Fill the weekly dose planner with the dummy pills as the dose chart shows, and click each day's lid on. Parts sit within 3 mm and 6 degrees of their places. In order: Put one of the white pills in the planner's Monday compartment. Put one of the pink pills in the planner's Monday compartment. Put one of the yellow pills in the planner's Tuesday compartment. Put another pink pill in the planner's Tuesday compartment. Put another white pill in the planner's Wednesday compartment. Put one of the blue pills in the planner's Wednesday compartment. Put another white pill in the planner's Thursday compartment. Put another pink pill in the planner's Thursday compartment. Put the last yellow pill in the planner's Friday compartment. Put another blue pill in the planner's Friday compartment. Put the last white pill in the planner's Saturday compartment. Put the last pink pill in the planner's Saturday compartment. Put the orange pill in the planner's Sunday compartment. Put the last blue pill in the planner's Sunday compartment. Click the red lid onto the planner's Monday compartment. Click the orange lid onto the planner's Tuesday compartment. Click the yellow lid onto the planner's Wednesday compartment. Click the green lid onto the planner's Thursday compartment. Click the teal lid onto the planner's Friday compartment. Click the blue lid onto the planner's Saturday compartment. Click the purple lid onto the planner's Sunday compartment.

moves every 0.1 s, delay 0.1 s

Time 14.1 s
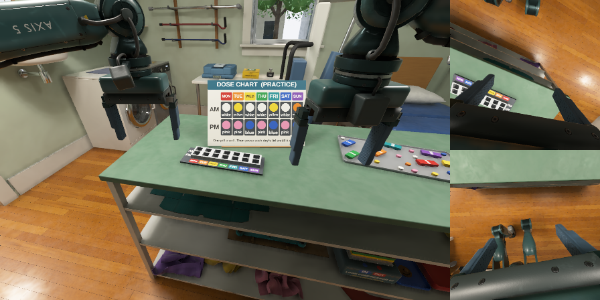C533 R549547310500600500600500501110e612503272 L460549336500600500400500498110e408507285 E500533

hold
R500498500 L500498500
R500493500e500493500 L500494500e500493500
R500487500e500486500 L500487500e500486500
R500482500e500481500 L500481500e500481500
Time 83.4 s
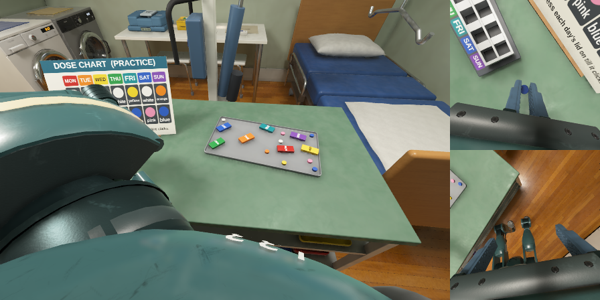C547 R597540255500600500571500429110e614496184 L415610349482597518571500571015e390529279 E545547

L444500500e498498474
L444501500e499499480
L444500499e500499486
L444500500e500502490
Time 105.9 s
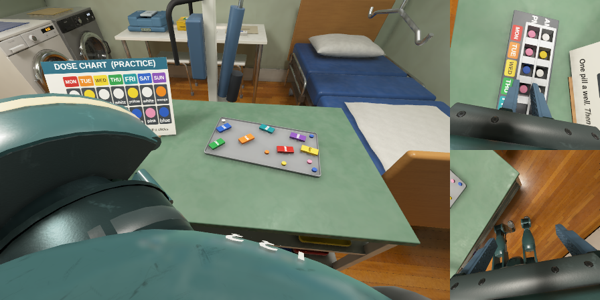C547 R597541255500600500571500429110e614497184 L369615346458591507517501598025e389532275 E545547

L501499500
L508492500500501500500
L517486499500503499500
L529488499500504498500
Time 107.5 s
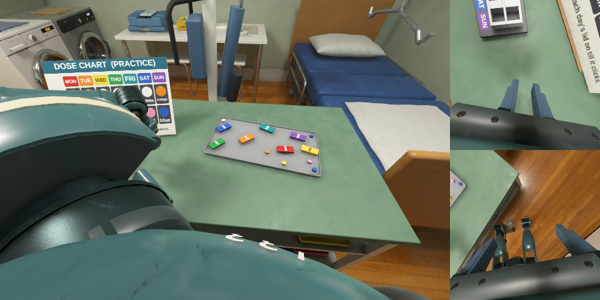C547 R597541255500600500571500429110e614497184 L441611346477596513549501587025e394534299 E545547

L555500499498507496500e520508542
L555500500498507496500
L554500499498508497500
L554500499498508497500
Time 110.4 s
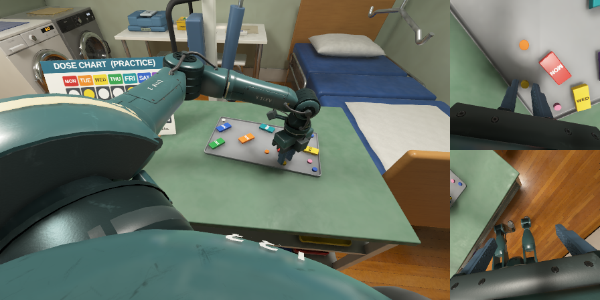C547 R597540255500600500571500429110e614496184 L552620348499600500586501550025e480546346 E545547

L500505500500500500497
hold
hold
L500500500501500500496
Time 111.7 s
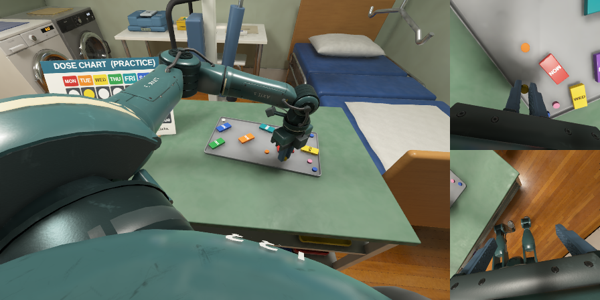C547 R597540255500600500571500429110e614497184 L548612348500600501587500550015e473541348 E545547

L453496502499504501500
L449499503499504500500
L448500502500505500500
L447500501500505501500
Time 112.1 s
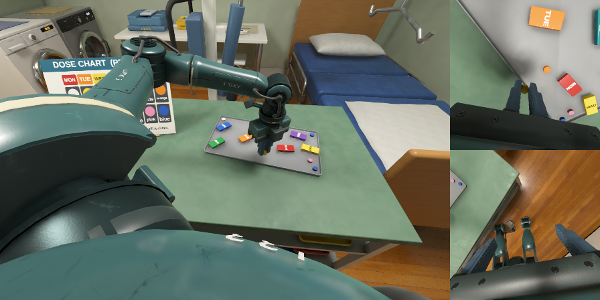C547 R597539255500600500571500429110e614496184 L528609349500600501590500544015e452539346 E545547

L447500502500505501500
L448501502500505500500
L448501502500504500500
L447500502500504501500
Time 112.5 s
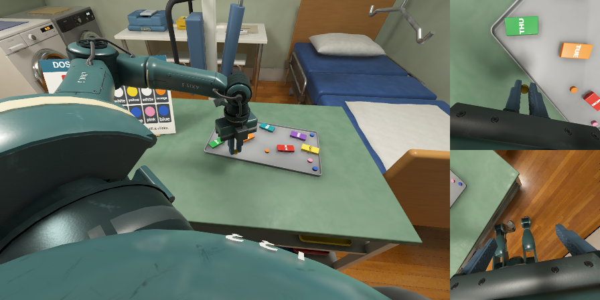C547 R597539255500600500571500429110e614496184 L505609349500600501593499537015e430538339 E545547

L447500502500505501500
L447500502500505500500
L447500502500504500500
L448500503500504501500
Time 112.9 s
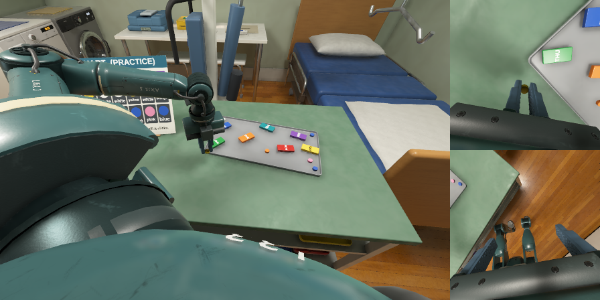C547 R597539255500600500571500429110e614496184 L481609350500600501595500531015e410537324 E545547

L448500503500505501500
L447500502500505500500
L447500502500505500500
L447500502500505501500e480496463
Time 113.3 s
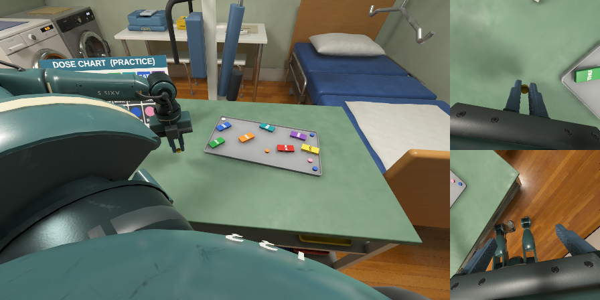C547 R597539255500600500571500429110e614496184 L458609350500600501597500524015e398534307 E545547

L448500502500504501500e484498465
L448501502500504500500e488497468
L447501503500505500500e490497470
L447500503500505501500e492498473
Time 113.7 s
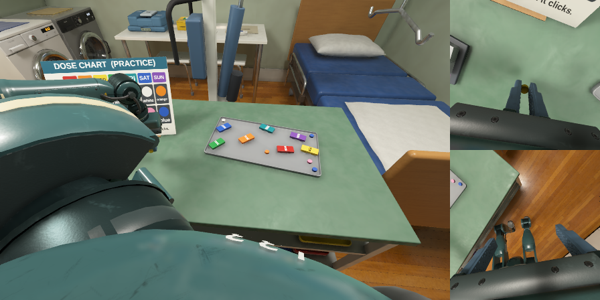C547 R597540255500600500571500429110e614497184 L435610351500600500599500517015e392534292 E545547

L447499502500505501500e494498476
L447500502500505500500e496498481
L447500502500504500500e497499484
L447500502500504501500e498500488
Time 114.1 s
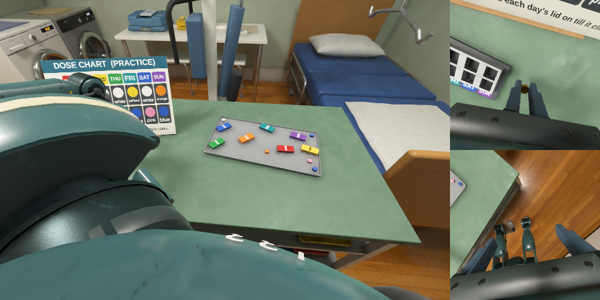C547 R597540255500600500571500429110e614496184 L412610352500600500599500510015e390533283 E545547

L448500502500505501500e499501492
L451501502501505500500e499503495
L455503502501504500500e499506498
L464508501500503501500
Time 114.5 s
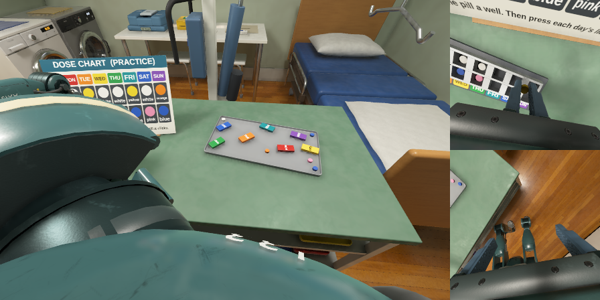C547 R597540255500600500571500430110e614496184 L390610352501600500600499503015e389535280 E545547

L476512501500502501500
L488508501
L496503501500501501500
hold
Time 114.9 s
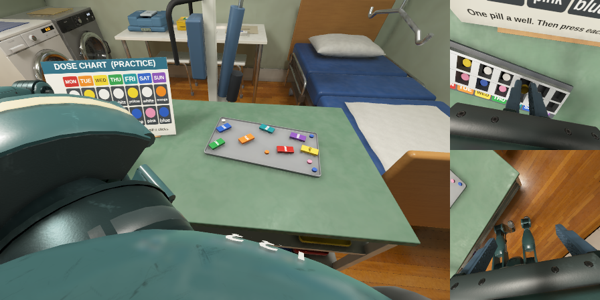C547 R597541255500600500571500429110e614497184 L381615352500600500600500501015e390537282 E545547

hold
L501503500
L502505500500499499500
L501504501
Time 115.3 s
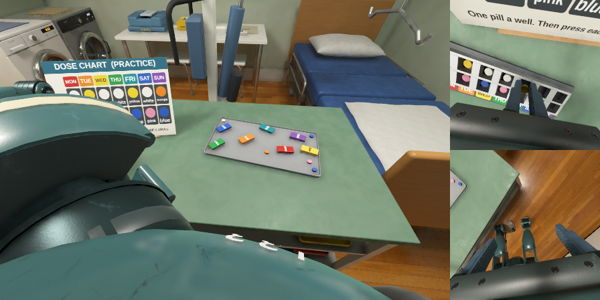C547 R597541255500600500571500429110e614497184 L381616352500600500600500500015e390537282 E545547

L500502501500500500510
L500501500
hold
hold
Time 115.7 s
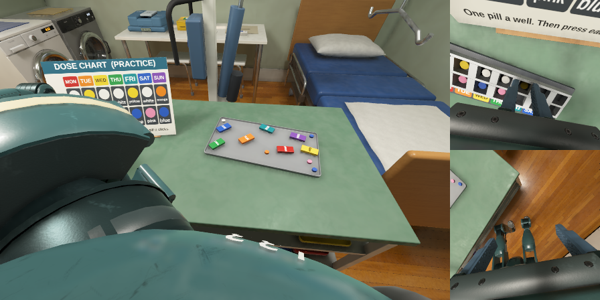C547 R597541255500600500571500429110e614497184 L382617353500600500600500501025e390537283 E545547

L501499500500500500497
L508492499500502500500
L518486499501505500500
L530486498502509500500
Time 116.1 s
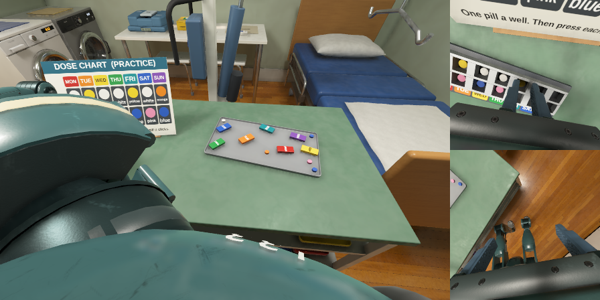C547 R597541255500600500571500429110e614497184 L385613352500600501600500497022e390535281 E545547

L541490497503512499500e499497491
L550495496503513499500e499501492
L555499496503515499500
L556500497504516499500
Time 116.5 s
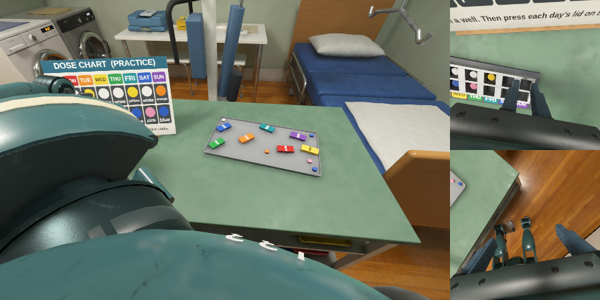C547 R597540255500600500571500429110e614496184 L406610351501600505597500477022e389534279 E545547

L556501496504516498500
L557500496503515498500e502504513
L557500496503515498500
L556500496503516498500
